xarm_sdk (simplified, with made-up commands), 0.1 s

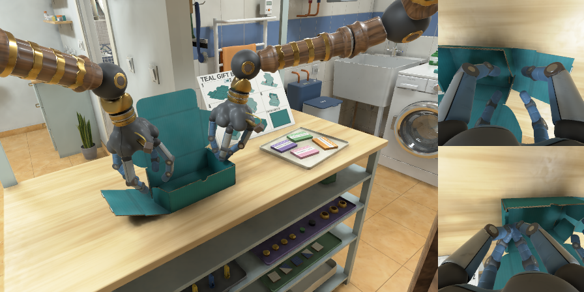R 585 -118 954, 14 21 -97, 66 71 24, 0, tips 0 -4 178, 11 3 180, 0 11 180, -10 3 179. L 605 122 957, 0 -19 -98, -73 67 -13, 69, tips 0 44 179, 44 0 179, 0 -44 179, -44 0 179. Base. Camera -68 329 1377, 75 -49 -44, -57 -82 -4
right.set_servo_cartesian([585.2, -117.7, 953.7, 165.9, -2.3, 137.6])
right.set_gripper_position(0)
right.move_thumb(0.0, -4.5, 177.8)
right.move_index(11.0, 2.8, 179.8)
right.move_middle(0.4, 11.0, 179.7)
right.move_ring(-10.3, 3.3, 178.5)
left.set_servo_cartesian([604.6, 121.5, 956.6, -172.2, -8.1, -133.7])
left.set_gripper_position(299)
left.move_thumb(0.0, 44.1, 178.8)
left.move_index(44.3, 0.1, 178.7)
left.move_middle(0.2, -44.3, 178.6)
left.move_ring(-44.2, -0.2, 178.6)
base.move(0.0, 0.0, 0.0)

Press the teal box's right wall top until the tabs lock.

right.set_servo_cartesian([584.8, -116.4, 943.9, 166.1, -2.7, 137.6])
right.move_thumb(0.0, 17.1, 163.3)
right.move_index(-25.0, 0.4, 153.4)
right.move_middle(0.4, -25.0, 153.5)
right.move_ring(23.0, 0.7, 154.4)
left.set_servo_cartesian([605.0, 122.2, 950.8, -172.8, -7.6, -133.7])
left.set_gripper_position(300)
left.move_thumb(0.0, 43.8, 178.9)
left.move_index(44.6, 0.0, 178.8)
left.move_middle(0.2, -43.8, 178.9)
left.move_ring(-44.6, -0.2, 178.8)
base.move(0.0, 0.1, 0.0)
